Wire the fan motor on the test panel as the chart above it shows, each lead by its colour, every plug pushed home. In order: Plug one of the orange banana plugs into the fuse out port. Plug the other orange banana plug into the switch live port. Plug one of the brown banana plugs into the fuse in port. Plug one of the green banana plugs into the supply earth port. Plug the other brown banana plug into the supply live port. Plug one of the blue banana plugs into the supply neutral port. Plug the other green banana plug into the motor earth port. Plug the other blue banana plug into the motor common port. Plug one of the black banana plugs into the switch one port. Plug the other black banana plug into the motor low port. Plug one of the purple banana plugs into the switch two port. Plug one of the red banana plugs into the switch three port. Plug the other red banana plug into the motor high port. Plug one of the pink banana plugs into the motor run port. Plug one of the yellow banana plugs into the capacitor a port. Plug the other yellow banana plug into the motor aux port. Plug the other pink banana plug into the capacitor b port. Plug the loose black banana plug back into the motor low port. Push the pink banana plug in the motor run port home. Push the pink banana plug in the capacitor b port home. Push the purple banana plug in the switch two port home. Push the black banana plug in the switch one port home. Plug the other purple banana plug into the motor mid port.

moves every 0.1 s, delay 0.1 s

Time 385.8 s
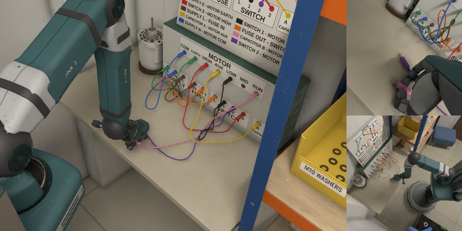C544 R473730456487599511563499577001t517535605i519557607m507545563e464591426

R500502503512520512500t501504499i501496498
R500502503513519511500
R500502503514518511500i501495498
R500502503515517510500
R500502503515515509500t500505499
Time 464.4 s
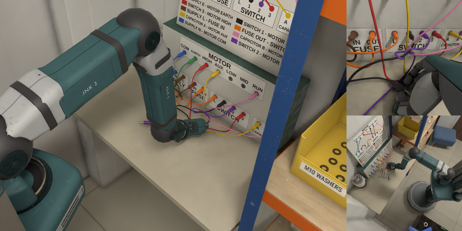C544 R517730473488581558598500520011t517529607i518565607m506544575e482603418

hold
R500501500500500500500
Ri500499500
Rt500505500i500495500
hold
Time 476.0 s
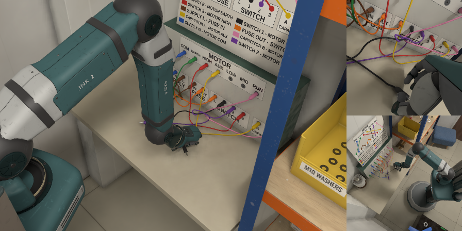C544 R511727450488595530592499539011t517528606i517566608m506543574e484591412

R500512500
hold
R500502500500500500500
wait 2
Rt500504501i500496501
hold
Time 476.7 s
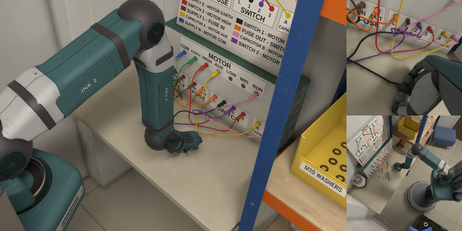C544 R511730451487594532593500536011t518528606i517566607m506543574e485594413

Ri501495500
Rt500503500i501495500
Ri501495500
Ri500495500
Rt499502500i500495500
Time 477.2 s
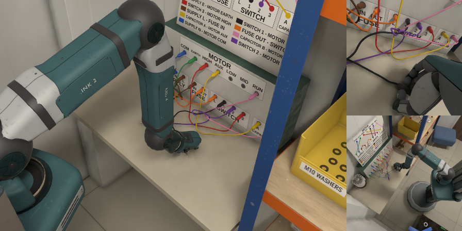C544 R511730451488594532593500536003t518533606i519559608m506543574e485594413

Rt500499500i500499500
Rt500501499i500498499m500500499
Rt500503498i501497498m500500497
Rt500504498i501496498
Rt500505498i501495498m500500497
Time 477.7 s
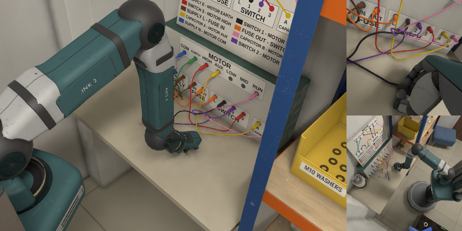C544 R511730451488594532593500536001t518534605i519557607m506543571e485594413

R500501499499498499500m500500497
R500501499494493497500m500500497
R500502499490487495500t500505498m500500497
R501502500487482493500m500500497
R501502500486480492500
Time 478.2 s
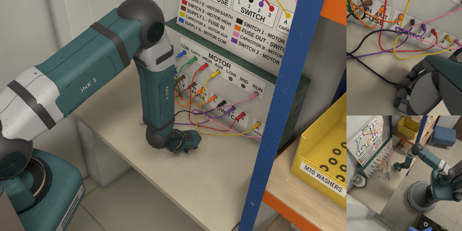C544 R512730450490597522588499547000t518535605i519556607m506543567e485593413

R501501500486479491500t500504499m500500497
R501501500487478490500
R500502500488477489500
R500502500489478488500m500501498
R500502499489478487500
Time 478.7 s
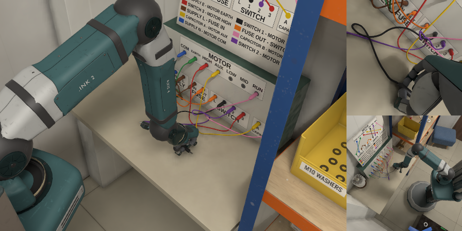C544 R513730449504600498564499577000t518535606i519556607m506543564e483591413

R500502499490478486500
R500502499491478485500
R500503499492479484500
R500503498493479483500
R499503498494480482500
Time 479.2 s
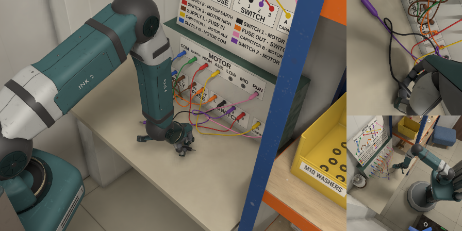C544 R515730449533594491531498595001t518535606i519556607m506544563e482593415

R500503498495481481500
R500503498496483479500
R500503497497484478500
R501503498498486478500
R501504498499488480500
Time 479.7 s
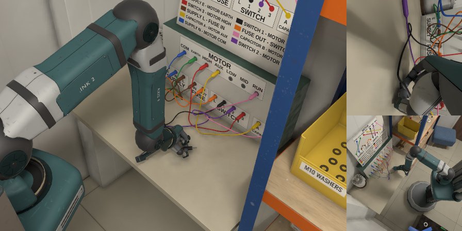C544 R516729449565576501500499600001t518535605i519557607m506544563e482600417

R501503498500491483500
R501503498500495490500
hold
R501503499
hold
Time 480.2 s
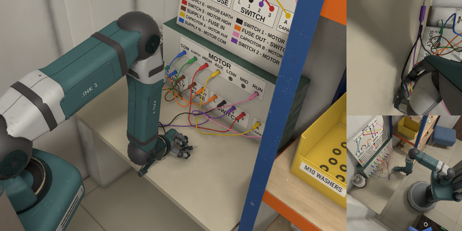C544 R516728449578562508490499600001t517535605i519557607m506544563e483605418

hold
hold
hold
R500494499498499499500t502506497i501493497m500500501
R500484499496497498500t502512494i502488494
R500470500492495496500t502515492i503486492
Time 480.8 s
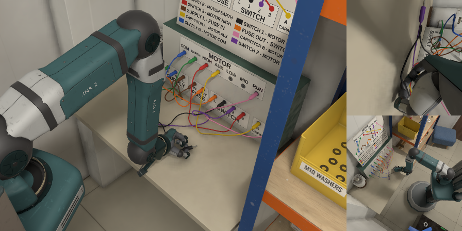C544 R516726448579561508489502599000t518535605i519556607m506544563e482601418

R500460501487492495500t501511495i501489495m500501500
R503454504482488493500t502508497i500492496m500501499
R505453506477484492500t502510495i502490494
R506452507475481491500t502512494i503488493
R507453508474479492500t502514492i503487491
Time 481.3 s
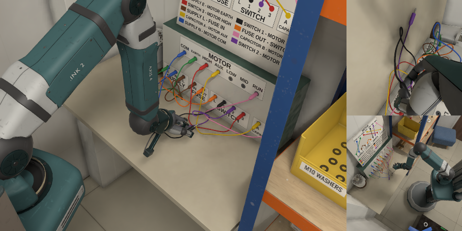C544 R518703451585552508469537588000t518535606i519556608m506545563e474575411

R510455511474479493500t502516491i503485490
R515458514476479493500t503517490i504484489
R523470521480482495500t502517490
R532483528485486497500
R537495531490491498500
